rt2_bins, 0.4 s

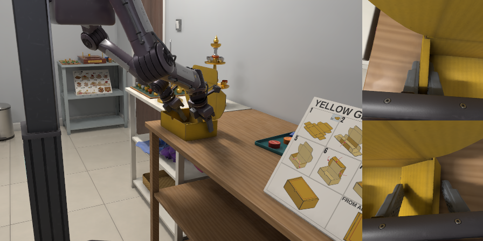R 516 -14 51, 42 29 -86, 17 -96 -24, 60. L 518 196 27, 59 2 -81, 4 -100 0, 9. Base. Camera -160 -1137 456, 43 86 -28, 90 -44 2

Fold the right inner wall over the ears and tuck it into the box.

0 133 121 119 86 102 105 117 128 128 128 128 128 128 254 128 128 128
